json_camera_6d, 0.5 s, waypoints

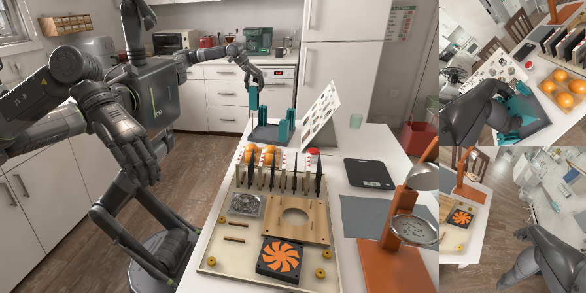R -169 44 556, 6 88 47, 78 26 -57, 96, tips 15 -12 123, 21 106 124, 4 106 125, -13 107 122, -28 104 102. L 174 -285 1380, 6 88 47, -90 -15 40, 34, tips 14 -19 124, 23 -72 125, 6 -65 125, -10 -43 56, -22 -42 51. Base. Camera 1452, -6 -88 -47
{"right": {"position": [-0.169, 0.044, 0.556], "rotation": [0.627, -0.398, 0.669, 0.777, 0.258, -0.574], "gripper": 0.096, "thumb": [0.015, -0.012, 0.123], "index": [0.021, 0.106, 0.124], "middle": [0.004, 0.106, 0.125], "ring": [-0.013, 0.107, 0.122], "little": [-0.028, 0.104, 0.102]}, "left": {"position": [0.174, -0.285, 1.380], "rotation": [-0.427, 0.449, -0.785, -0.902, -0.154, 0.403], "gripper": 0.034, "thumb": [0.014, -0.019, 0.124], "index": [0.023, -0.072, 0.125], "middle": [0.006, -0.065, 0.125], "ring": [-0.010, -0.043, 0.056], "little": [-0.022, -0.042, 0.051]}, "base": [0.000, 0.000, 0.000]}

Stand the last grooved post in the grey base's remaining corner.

{"right": {"position": [-0.168, 0.044, 0.556], "rotation": [0.627, -0.398, 0.669, 0.777, 0.259, -0.574], "gripper": 0.096, "thumb": [0.015, -0.012, 0.123], "index": [0.021, 0.106, 0.124], "middle": [0.004, 0.106, 0.125], "ring": [-0.013, 0.107, 0.122], "little": [-0.028, 0.104, 0.102]}, "left": {"position": [0.172, -0.270, 1.388], "rotation": [-0.416, 0.437, -0.797, -0.908, -0.146, 0.394], "gripper": 0.020, "thumb": [0.016, -0.039, 0.120], "index": [0.022, -0.063, 0.123], "middle": [0.006, -0.056, 0.121], "ring": [-0.010, -0.043, 0.056], "little": [-0.021, -0.041, 0.051]}, "base": [0.000, 0.000, 0.000]}
